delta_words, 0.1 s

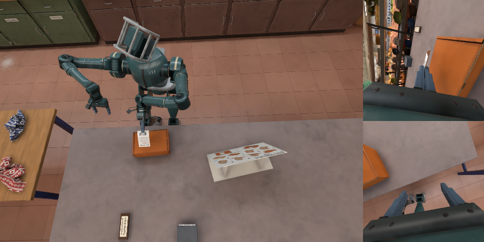R -594 1199 629, -5 96 -26, -99 -1 13, 85. L -307 1218 493, 3 46 -89, -1 89 46, 0. Base. Camera 1414, -4 91 42, 100 4 0

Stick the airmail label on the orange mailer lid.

R right 0 tipaway 0 L right 1 open 1 B505486529
